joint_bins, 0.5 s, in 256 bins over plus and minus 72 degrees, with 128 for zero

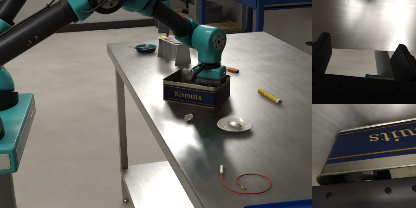R joints -18 60 74 -24 54 158, 743 -47 22, 1 0 -100, -83 56 -1, 24. L joints -1 30 94 -24 59 13, 638 343 172, 0 0 -100, 0 -100 0, 94. Camera 425 -1591 589, 9 93 -35, 99 -10 -2

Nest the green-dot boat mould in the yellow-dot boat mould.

126 121 124 131 139 100 54 128 128 128 128 128 128 255
